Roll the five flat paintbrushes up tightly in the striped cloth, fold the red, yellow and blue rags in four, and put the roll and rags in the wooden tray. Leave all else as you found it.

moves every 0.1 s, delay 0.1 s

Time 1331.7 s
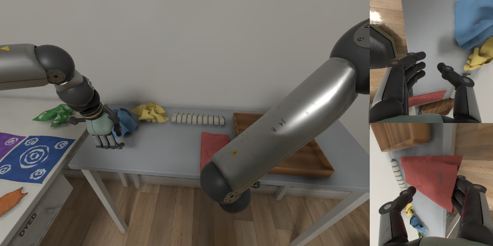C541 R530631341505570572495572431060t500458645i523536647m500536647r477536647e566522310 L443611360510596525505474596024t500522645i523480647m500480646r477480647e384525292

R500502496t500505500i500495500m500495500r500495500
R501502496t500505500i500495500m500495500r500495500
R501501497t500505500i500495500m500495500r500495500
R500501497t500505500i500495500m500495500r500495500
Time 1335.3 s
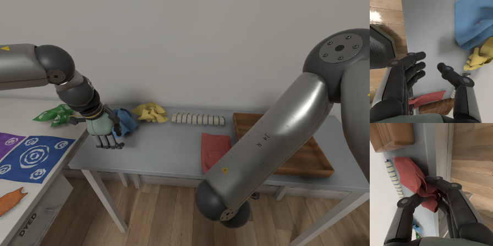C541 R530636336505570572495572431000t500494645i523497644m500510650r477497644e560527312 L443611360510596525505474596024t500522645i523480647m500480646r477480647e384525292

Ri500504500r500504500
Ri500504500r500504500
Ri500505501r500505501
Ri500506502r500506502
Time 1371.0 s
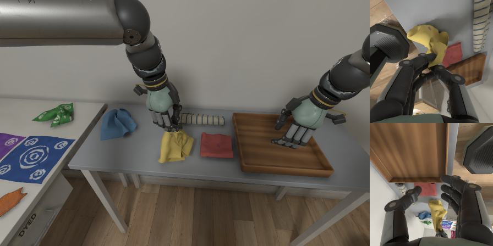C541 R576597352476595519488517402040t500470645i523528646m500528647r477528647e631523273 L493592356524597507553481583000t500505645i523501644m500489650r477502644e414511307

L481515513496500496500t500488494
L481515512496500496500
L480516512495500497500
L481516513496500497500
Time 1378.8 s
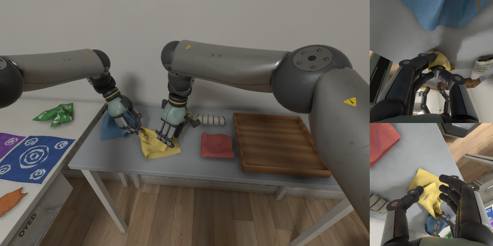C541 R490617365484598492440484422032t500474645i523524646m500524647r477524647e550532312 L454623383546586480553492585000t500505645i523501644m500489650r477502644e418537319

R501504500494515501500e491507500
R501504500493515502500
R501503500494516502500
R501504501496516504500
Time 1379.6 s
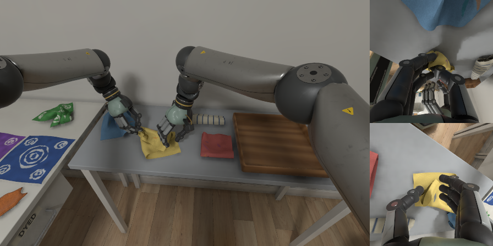C541 R489621367469594488414467460032t500474645i523524646m500524647r477524647e554540314 L454622383546586480553492585000t500505645i523501644m500489650r477502644e418536319

R498506503499515506500
R499507503499516506500
R499507503499516506500
R499507504499515506500
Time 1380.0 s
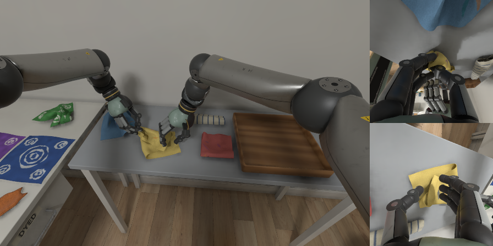C541 R488624369459591494410459483032t500474645i523524646m500524647r477524647e565546316 L454622383546586480553492585000t500505645i523501644m500489650r477502644e418536319

R499506504499514506500
R499505503499513506500
R499503501499511504500
R500502500499507503500
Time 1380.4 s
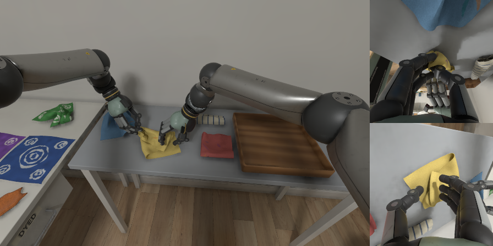C541 R486627372452587502413451502032t500474645i523524646m500524647r477524647e573554316 L454622383546586480553492585000t500505645i523501644m500489650r477502644e418536319

R500501500500503502500
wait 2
R501499498500500500500
hold
R500499499
R499500498
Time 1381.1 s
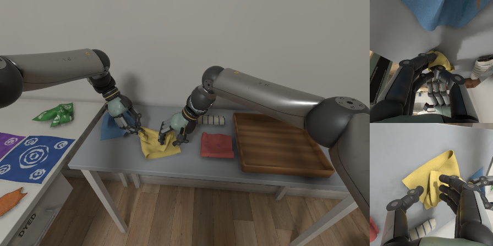C541 R486628372450586504414450507032t500474645i523524646m500524647r477524647e575556316 L454622383546586480553492585000t500505645i523501644m500489650r477502644e418536319

R498502497
R496503497
R494503498
R492502499
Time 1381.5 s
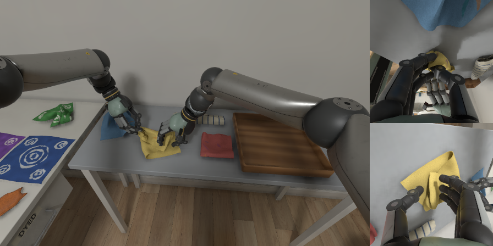C541 R485629372450586503414450506032t500474645i523524646m500524647r477524647e574557316 L454622383546586480553492585000t500505645i523501644m500489650r477502644e418536319

R490501499
R489500499
R490499499
R490499499
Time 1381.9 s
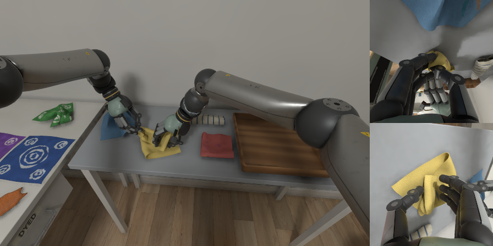C541 R480630372450587503414450506032t500474645i523524646m500524647r477524647e570557316 L454622383546586480553492585000t500505645i523501644m500489650r477502644e418536319

R491499499
R492499500
R493499499
R496499499
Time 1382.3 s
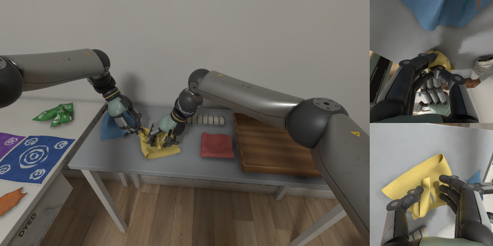C541 R476630372450587503414450506032t500474645i523524646m500524647r477524647e566557316 L454622383546586480553492585000t500505645i523501644m500489650r477502644e418536319

R498499499
hold
hold
hold
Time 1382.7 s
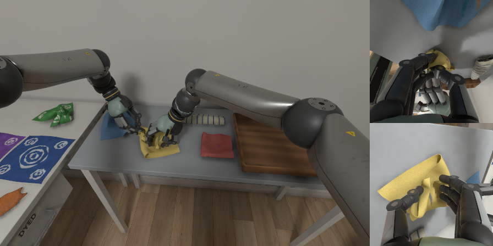C541 R474630372450587503414450506032t500474645i523524646m500524647r477524647e564557316 L454622383546586480553492585000t500505645i523501644m500489650r477502644e418536319

R502499499t500504500i500497500m500497500r500496500
R503500499t500506500i500496500m500495500r500494500
R503501498i500496500m500495500
R503501498t500506500i500496500m500495500r500494500
Rt500506500i500496500m500495500r500494500
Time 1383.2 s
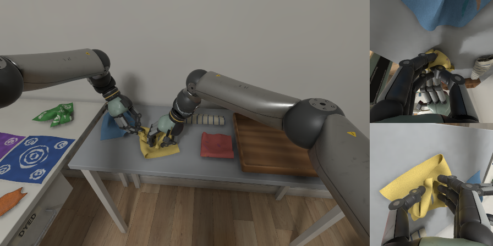C541 R475630372450586503414450506023t500479645i523521646m500519647r477519647e565557316 L454622383546586480553492585000t500505645i523501644m500489650r477502644e418536319

R503500498t500506500i500496500m500495500r500494500
R503501498t500506500i500496500m500495500r500494500
R503501499t500506500i500496500m500495500r500494500
R503501499t500506500i500496500m500495500r500494500
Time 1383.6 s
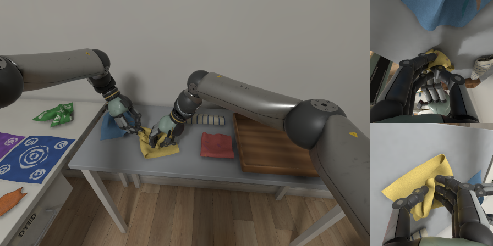C541 R476631372450586504414450506010t500486645i523516646m500514647r477512647e566558316 L454622383546586480553492585000t500505645i523501644m500489650r477502644e418536319

R503500498t500506500i500496501m500495500r500494500
R503500498t500506500i500496501m500495500r500494500
Rt500506500i500495500m500495500r500494500
Rt500506499i500494499m500494499r500494499
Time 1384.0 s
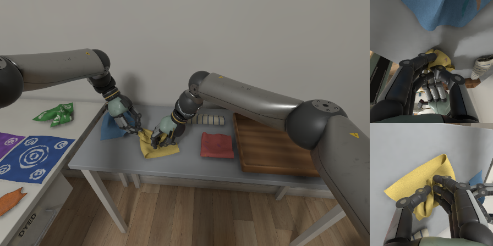C541 R477631372450586504414450506000t500491646i523512647m500509647r477505647e566558316 L454622383546586480553492585000t500505645i523501644m500489650r477502644e418536319

Rt500507499i500494499m500493499
Rt500503499i500495500m500497499
Ri500495500
Ri500495500
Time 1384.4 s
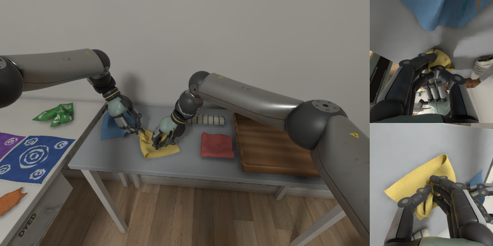C541 R477632372450586503414450506000t500492647i523505647m500510648r477501647e566558316 L454622383546586480553492585000t500505645i523501644m500489650r477502644e418536319

Rt500506497i500499499m500495498
Rt500511495i500498498m500492497r500497498
Rt500515493i500497498m500490496r500494497
Rt500517492i500496498m500488496r500494497
hold
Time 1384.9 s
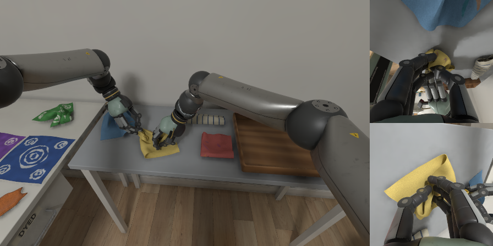C541 R477631372450586503414450506000t500493646i523501645m500511648r477499645e566558316 L454622383546586480553492585000t500505645i523501644m500489650r477502644e418536319

Rm500487495
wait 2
R502498499
R502496498
R503492498
